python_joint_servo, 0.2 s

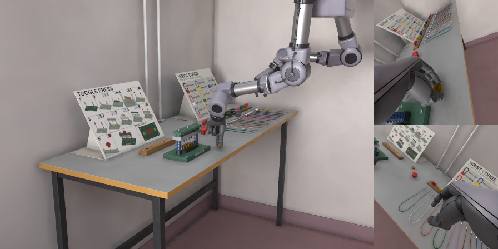R joints -23 22 119 31 -58 -5, 352 -299 182, -4 13 -99, 96 26 0, 13, tips 15 27 125, 22 67 126, 5 43 74, -11 40 66, -27 38 59. L joints -2 -6 80 30 -62 -73, 381 133 24, 0 0 -100, -49 87 0, 20, tips 15 -26 124, 22 -61 125, 5 -61 126, -12 -42 56, -28 -39 51. Torso joints 674. Base. Camera -315 1648 496, 48 -85 -23, -87 -49 0
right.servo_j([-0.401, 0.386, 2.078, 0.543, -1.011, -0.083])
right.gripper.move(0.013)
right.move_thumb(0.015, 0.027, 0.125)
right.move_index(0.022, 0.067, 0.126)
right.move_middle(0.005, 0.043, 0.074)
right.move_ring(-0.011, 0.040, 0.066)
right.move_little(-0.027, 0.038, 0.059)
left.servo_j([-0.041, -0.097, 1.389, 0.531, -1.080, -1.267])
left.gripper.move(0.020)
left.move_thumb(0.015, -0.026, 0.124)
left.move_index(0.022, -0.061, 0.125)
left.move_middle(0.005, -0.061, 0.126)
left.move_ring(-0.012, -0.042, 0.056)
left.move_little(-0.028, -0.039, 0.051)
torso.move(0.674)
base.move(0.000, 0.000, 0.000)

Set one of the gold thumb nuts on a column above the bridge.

right.servo_j([-0.402, 0.387, 2.078, 0.543, -1.010, -0.083])
right.move_ring(-0.012, 0.040, 0.066)
left.servo_j([-0.085, -0.114, 1.503, 0.480, -1.100, -1.163])
left.gripper.move(0.005)
left.move_thumb(0.016, -0.039, 0.121)
left.move_index(0.022, -0.056, 0.124)
left.move_middle(0.005, -0.054, 0.123)
left.move_ring(-0.011, -0.041, 0.057)
left.move_little(-0.027, -0.039, 0.051)
